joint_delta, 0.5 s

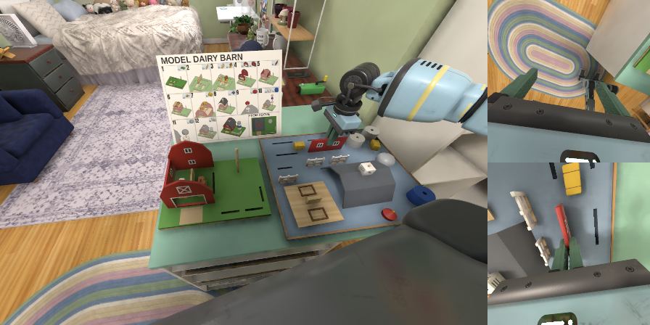R joints 118 64 -96 88 -90 84 -56, 532 -442 62, 0 0 -100, 99 -17 0, 5. L joints 150 78 -105 119 103 -100 41, 403 397 205, 0 0 -100, 0 -100 0, 110. Torso joints 380. Base. Head -18 50. Camera 197 -24 477, 61 -20 -77, -31 -95 0

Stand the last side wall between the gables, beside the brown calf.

R541470525565517558466495 L499500499500499501500500 T501 B500500500
